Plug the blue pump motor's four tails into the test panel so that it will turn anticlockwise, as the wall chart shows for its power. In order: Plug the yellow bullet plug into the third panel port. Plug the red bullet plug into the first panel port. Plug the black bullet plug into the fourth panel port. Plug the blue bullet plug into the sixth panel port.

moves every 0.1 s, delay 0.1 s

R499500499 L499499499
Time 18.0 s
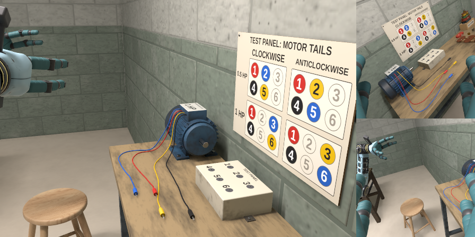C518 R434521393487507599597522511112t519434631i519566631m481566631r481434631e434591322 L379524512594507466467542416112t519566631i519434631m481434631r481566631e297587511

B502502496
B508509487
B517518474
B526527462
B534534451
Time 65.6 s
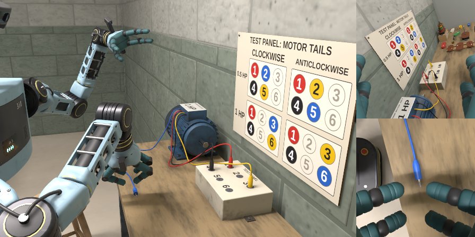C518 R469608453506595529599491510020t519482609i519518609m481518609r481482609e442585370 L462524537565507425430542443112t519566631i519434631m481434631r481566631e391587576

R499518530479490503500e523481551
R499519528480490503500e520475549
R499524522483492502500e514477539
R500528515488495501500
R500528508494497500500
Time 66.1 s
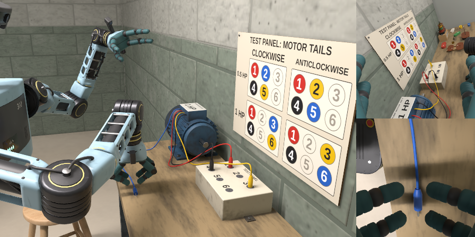C518 R469618463500600503597499524020t519482609i519518609m481518609r481482609e449577389 L462524537565507425430542443112t519566631i519434631m481434631r481566631e391587576

R499522503
R499514500
hold
hold
hold
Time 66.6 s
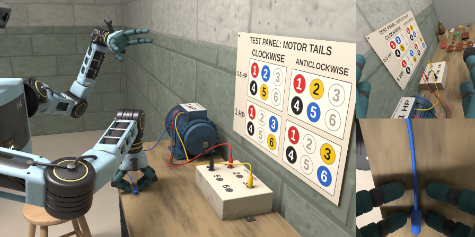C518 R469623464500600501597500525020t519482609i519518609m481517609r481482608e449578390 L462524537565507425430542443112t519566631i519434631m481434631r481566631e391587576

Rm500501501
Rr500499501
Rt500505500i500495500m500496500r500504500
hold
R499504499
R499503499t500504501i500496501m500496501r500504501
Rt500504501i500496501m500496501r500504501
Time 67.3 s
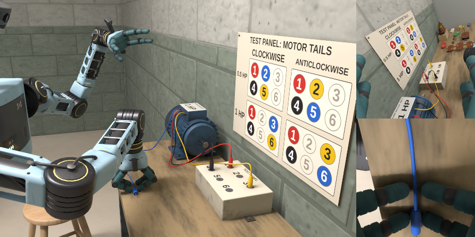C518 R469623464500600501597499525009t519487608i519513608m481513608r481487608e449579390 L462524537565507425430542443112t519566631i519434631m481434631r481566631e391587576

Rt500504501i500496501m500496501
Rt500504501i500496501m500501501r500499501
Rt500505501i500495501
hold
Rt500505500i500495500
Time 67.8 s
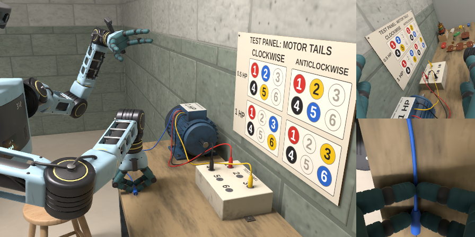C518 R469623464500600501597499525000t519494609i519508609m481513609r481487609e449578390 L462524537565507425430542443112t519566631i519434631m481434631r481566631e391587576

Rt500501499i500499499m500499500r500501500
Rt500505496i500492494m500492495r500508495
Rt500509492i500485487m500485489r500515489
Rt500512489i500481483m500482485r500518485
Ri500482484
Rt500511491r500516487
Rm500484487
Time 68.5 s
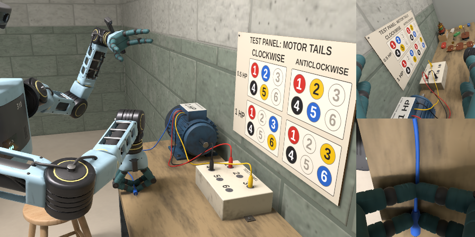C518 R469624464500600501597499525000t519495607i519506608m481510607r481490607e449579390 L462524537565507425430542443112t519566631i519434631m481434631r481566631e391587576

hold
hold
R499503499
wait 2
R499498498
R499489498
R501479498502501500500
R503470498505503499500
R508466497510505497500
R512463495515507496500
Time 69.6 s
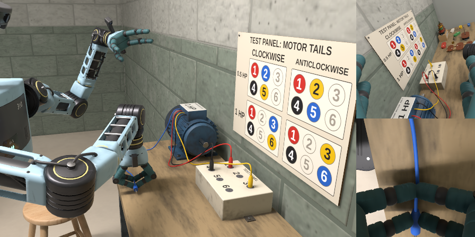C518 R469617464501600504597498523000t519495607i519506608m481510607r481490607e449576388 L462524537565507425430542443112t519566631i519434631m481434631r481566631e391587576

R517461494518509495500
R519461493520510495500
R522463491521510495500
R526468489521510495500
R531474486521510495500
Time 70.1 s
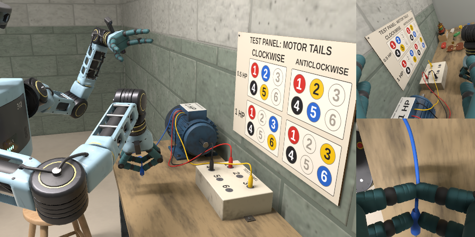C518 R477602462509595529599488509000t519495607i519506608m481510607r481490607e447575377 L462524537565507424430542443112t519566631i519434631m481434631r481566631e391587576

R535480483521510495500
R538485480522511494500
R539487479522511494500
R540488478522511494500
R540488478521511494500
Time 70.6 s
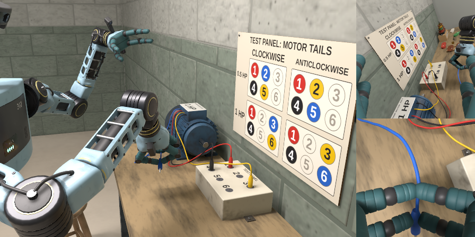C518 R493594456522581554598481489000t519495607i519506608m481510607r481490607e442579366 L462524537565507424430542443112t519566631i519434631m481434631r481566631e391587576

R540488479521511494500
R540488479521511494500
R540488479522511494500
R540488479522511494500
R540488479522511494500
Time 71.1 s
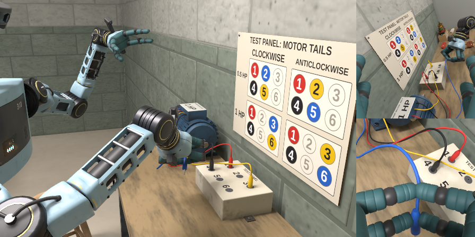C518 R511588448537560571593481468000t519495607i519506608m481510607r481490607e437584361 L462524537565507424430542443112t519566631i519434631m481434631r481566631e391587576

R540488480522511494500
R539489481521511494500
R538491483521511494500
R533496486521511494500e496522513
R527502490522511494500
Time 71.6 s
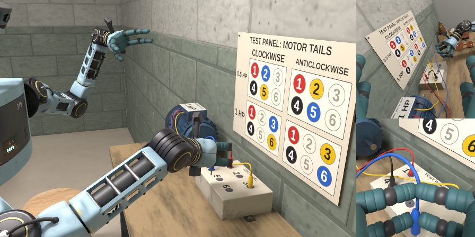C518 R528583441551533579586487450000t519495607i519506608m481510607r481490607e436590363 L462524537565507425430542443112t519566631i519434631m481434631r481566631e391587576

R519509494521511494500
R513514498520510495500
R508514501517509495500
R505512501513507496500
R502508501509505497500
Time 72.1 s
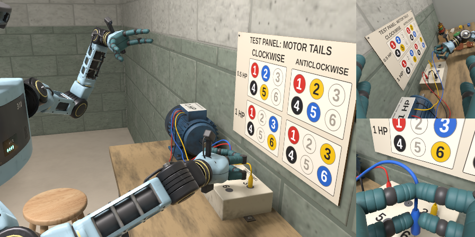C518 R536586439564507577577497436000t519495607i519506608m481510607r481490607e431601369 L462524537565507425430542443112t519566631i519434631m481434631r481566631e391587576

hold
hold
hold
hold
hold
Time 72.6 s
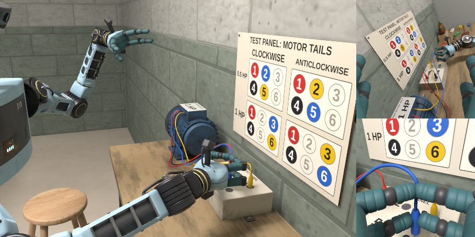C518 R536588439566502575575499434000t519495607i519506608m481510607r481490607e430604370 L462524537565507425430542443112t519566631i519434631m481434631r481566631e391587576

R500506500
R500512500
R500515500
R500513500
R499512499
R499511499
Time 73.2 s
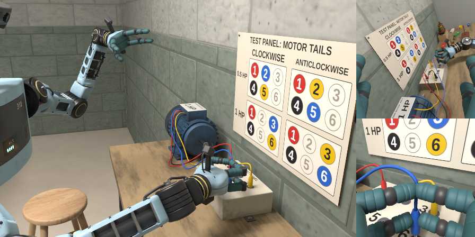C518 R537592440566502575575499434000t519495607i519506608m481510607r481490607e429606372 L462524537565507425430542443112t519566631i519434631m481434631r481566631e391587576

R499510499
R499510499
R499512499
R500512499
R500512500
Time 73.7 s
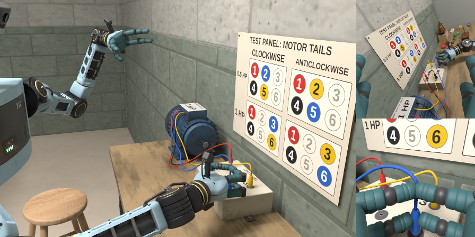C518 R536596440566501575575499434000t519495607i519506608m481510607r481490607e429607373 L462523537565507425430542443112t519566631i519434631m481434631r481566631e391587576

R500511500
R500506500
R500502499
R500500499
R500499499
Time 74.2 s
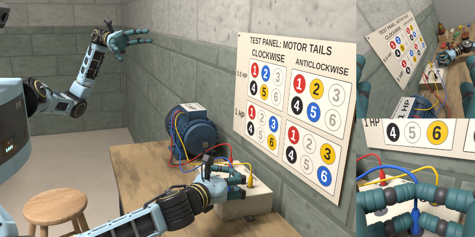C518 R536597440566502575575499434000t519495607i519506608m481510607r481490607e429607373 L462524537565507425430542443112t519566631i519434631m481434631r481566631e391587576

R500499499500500500500
hold
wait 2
Rt500510491i500484485
R499500500t500505494i500490490m500489491r500511491
Rt500495499i500502497m500499498r500501498
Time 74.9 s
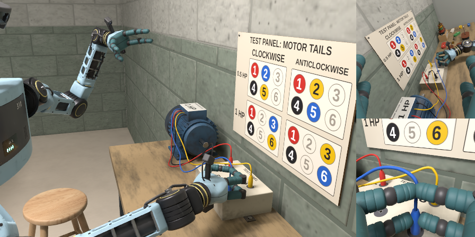C518 R536597440566502575575499434000t519495607i519506608m481510607r481490607e429607373 L462524537565507425430542443112t519566631i519434631m481434631r481566631e391587576

Rt500489501i500511501m500507501r500493501
Rt500487502i500513502m500508502r500492502
Rt500489502i500513502m500508502r500492502
Rt500495501i500506501r500496501
R499499499t500499501i500502501m500502501
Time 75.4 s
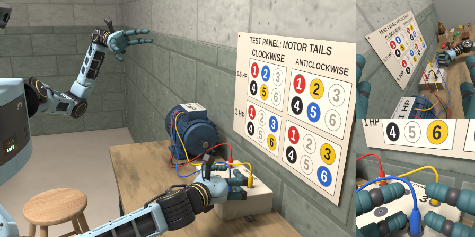C518 R537597440566502575575499434022t519481609i519519609m481518609r481482609e429607373 L462524537565507425430542443112t519566631i519434631m481434631r481566631e391587576

Rt500501500i500499500
Rt500501500m500499500
R496498496t500491503i500509503m500509503r500490503
R491497490t500488505i500512505m500512505r500488505
R484492482498500501500
R479487477496500503500
R476481474492499507500
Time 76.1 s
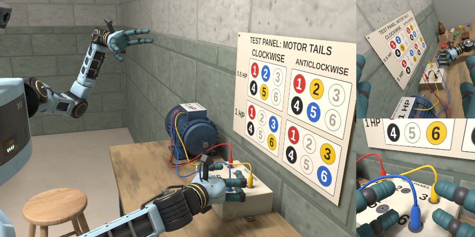C518 R534595436566503575575499434042t519470614i519529613m481529614r481471613e426606367 L462524537565507424429542443112t519566631i519434631m481434631r481566631e391587576

R476476474489499510500r500499501
R476472475486499513500
R477470475484500514500
R478471476484500514500
R480473477485500513500
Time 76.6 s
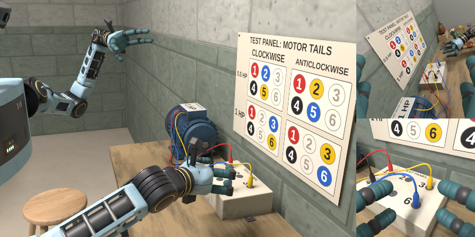C518 R524586426564526572575499434044t519470614i519530614m481530614r481470614e424592351 L462524537565507424430542443112t519566631i519434631m481434631r481566631e391587576

R483478480488500511500
R487482485491500509500
R491488490494500506500
hold
hold
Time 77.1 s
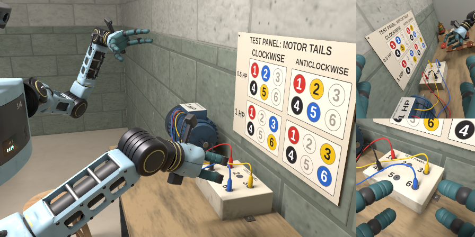C518 R519579419559545567575499434044t519470614i519530614m481530614r481470614e425584347 L462524537565507425430542443112t519566631i519434631m481434631r481566631e391587576

hold
hold
hold
hold
hold
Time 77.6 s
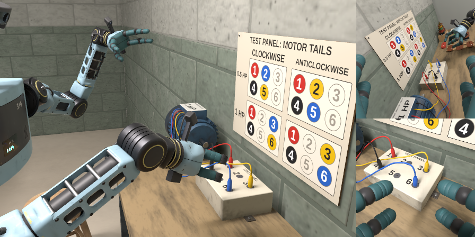C518 R518579419559545567575499434044t519470614i519530614m481530614r481470614e425584347 L462524537565507425430542443112t519566631i519434631m481434631r481566631e391587576

hold
hold
hold
hold
hold
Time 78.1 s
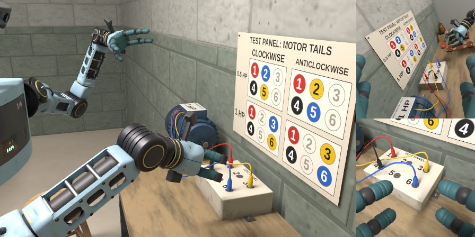C518 R518579419559545567575499434044t519470614i519530614m481530614r481470614e425584347 L462524537565507425430542443112t519566631i519434631m481434631r481566631e391587576

done
